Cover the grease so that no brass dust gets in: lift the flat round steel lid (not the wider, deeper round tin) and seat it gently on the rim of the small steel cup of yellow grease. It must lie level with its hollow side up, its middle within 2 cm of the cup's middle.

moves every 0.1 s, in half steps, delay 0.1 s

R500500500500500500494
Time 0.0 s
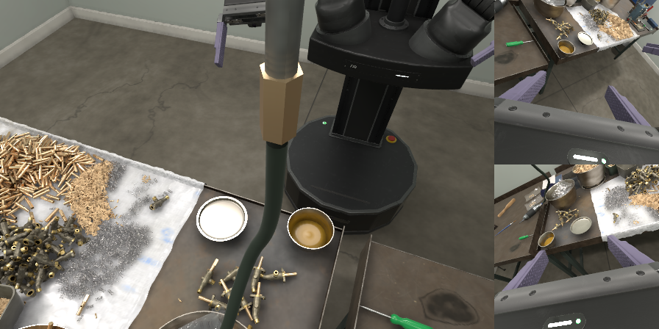C551 R496602406487553416405518526110e540521525 L606591366422560482462478590110e686522453

R497504494501504496500
R494514483500508489482
R490524470500512480500 L501498501
R487534459503518475477
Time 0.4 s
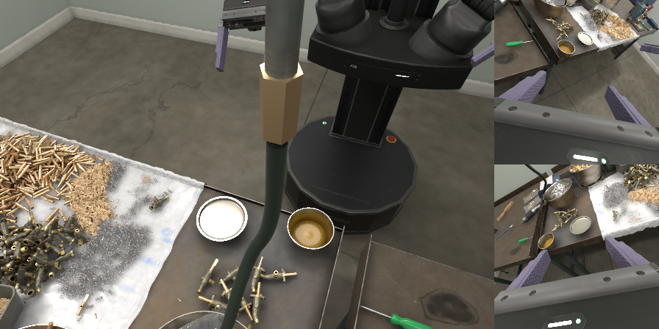C551 R495604403487554417408524530098e538520522 L606591366422560482462478590110e685522453

R484538453503520472500
R483538452501520470483
R483538452501522470500
R484536453501522470485
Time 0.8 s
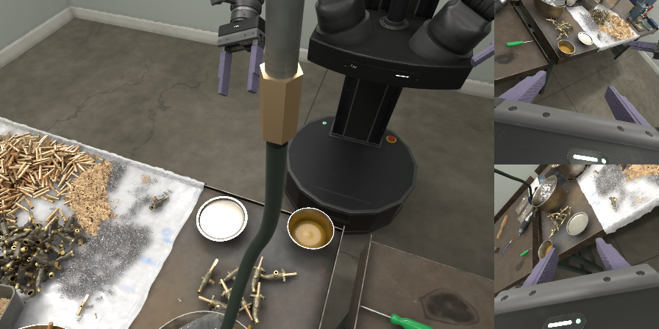C551 R492613392487559420421543544067e530519507 L606591366422560482462478590110e686522453

R484536453501522470500
R484536453501522470486
R484538453503522469500
R484538453503522469487
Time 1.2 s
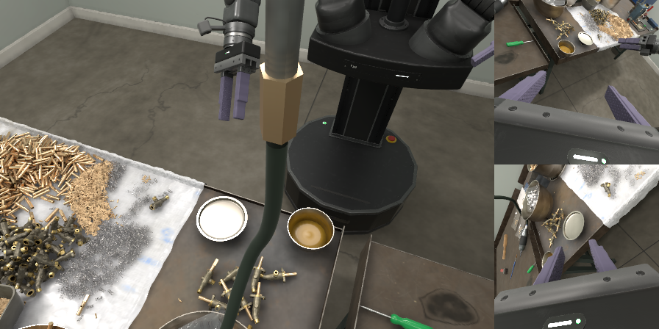C551 R488622381489563423442559556045e525521490 L606591366422560482462478590110e686522454

R486538455501520470500
R489538455501520470491
R489538455501522470500
R489538455501522470497
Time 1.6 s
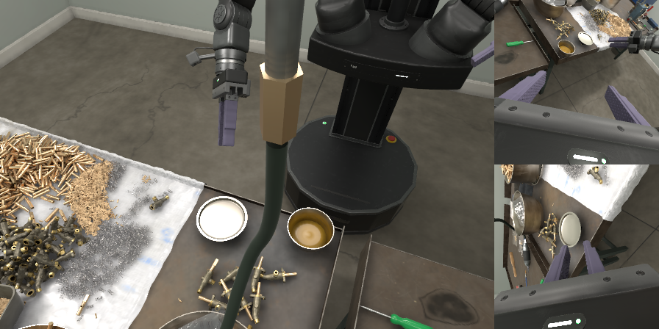C551 R485632370492567426467569565027e521526475 L606591366422560482462478590110e686522453

R493540456501522470500
R497542458503520472500
R499536465501518476500
R500526475500514483500
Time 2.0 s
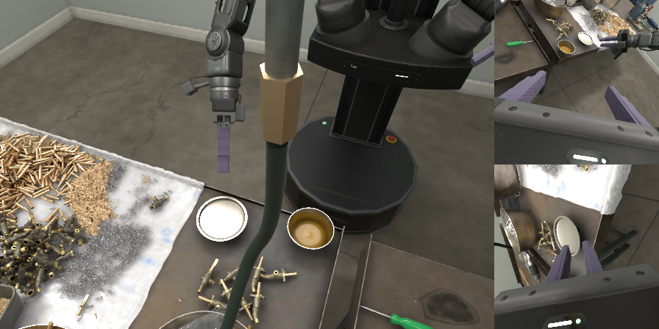C551 R484642359497569428497572570024e518536460 L606591366422560482462478590110e686522454

R500514486500508489500
hold
hold
hold
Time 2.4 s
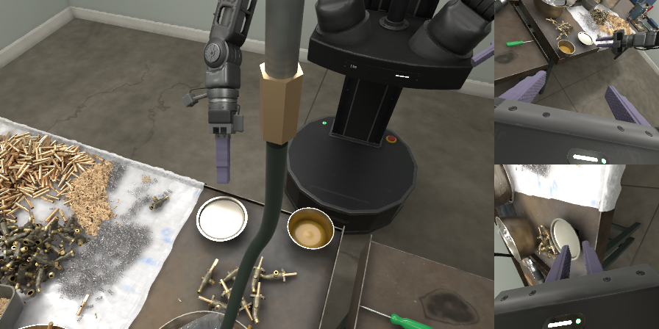C551 R484644357498570428503572570024e517538457 L606591366422560482462478590110e686522454

hold
hold
R500498503
hold
R500498503
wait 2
R501508493
R501520482
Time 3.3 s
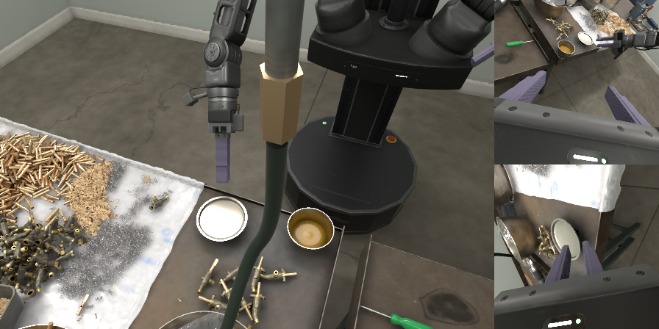C551 R483644357497570428503572570024e517538458 L606591366422560482462478590110e686522454

R500528475
R500528475
R500522477
R500516483
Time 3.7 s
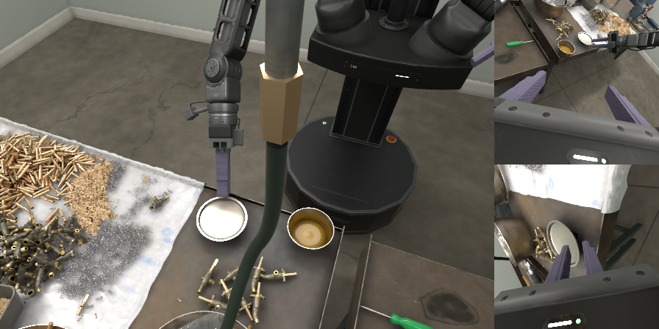C551 R483651351498570428503572570024e516543453 L606591366422560482462478590110e686522454

hold
R500500500
hold
R501498501500500500476
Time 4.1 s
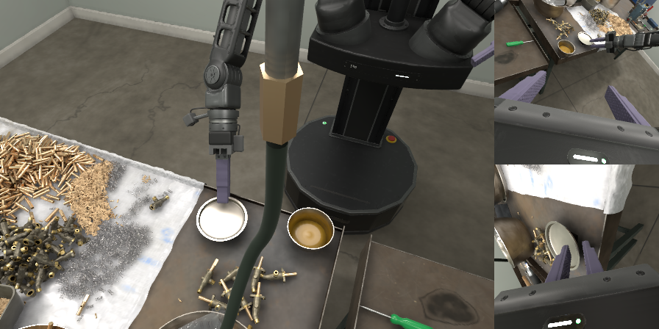C551 R483653350498570428503572570024e516545450 L606591366422560482462478590110e686522454

hold
hold
hold
hold
